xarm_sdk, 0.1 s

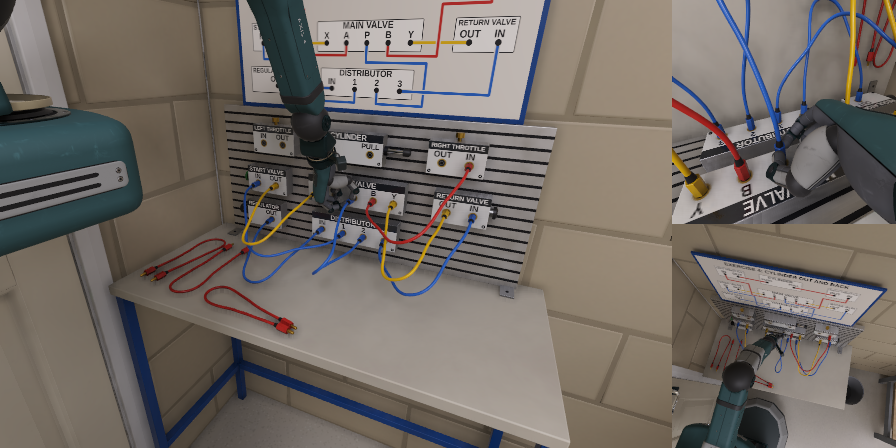R 690 -40 171, 73 -47 -50, -13 62 -77, 3, tips 20 33 107, 19 56 108, 6 46 62. Camera -59 -391 466, 81 43 -39, 47 -88 2
arm.set_servo_cartesian([689.9, -39.6, 171.0, -123.0, 22.8, -137.0])
arm.set_gripper_position(26)
arm.move_thumb(20.0, 33.0, 107.4)
arm.move_index(18.8, 56.3, 107.7)
arm.move_middle(6.1, 45.7, 62.5)

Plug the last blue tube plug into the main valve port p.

arm.set_servo_cartesian([695.7, -37.7, 173.1, -122.5, 23.7, -137.4])
arm.set_gripper_position(0)
arm.move_thumb(21.0, 56.0, 93.4)
arm.move_index(23.3, 37.3, 93.8)
arm.move_middle(6.1, 45.7, 62.6)
